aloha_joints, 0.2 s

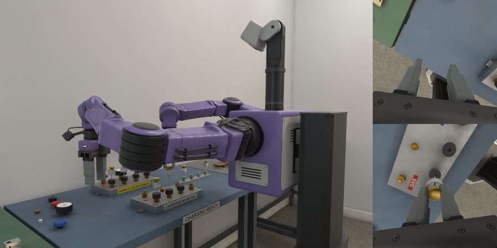R joints 108 -2 82 79 77 102 99, 435 119 168, 0 0 -100, -78 -63 0, 23. L joints 110 90 83 108 -41 -127 -94, 421 456 182, 0 -1 -100, 38 -92 1, 45. Torso joints 749. Base. Camera -340 908 405, 65 -75 -6, -76 -65 0
[1.916, 1.563, 1.440, 1.887, -0.713, -2.209, -1.634, 0.48, 1.878, -0.042, 1.426, 1.383, 1.346, 1.784, 1.722, 0.24, 0.749, 0.000, 0.000, 0.000]

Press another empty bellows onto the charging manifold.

[1.916, 1.564, 1.440, 1.888, -0.712, -2.210, -1.634, 0.48, 1.870, -0.044, 1.423, 1.385, 1.342, 1.777, 1.728, 0.00, 0.749, 0.000, 0.000, 0.000]
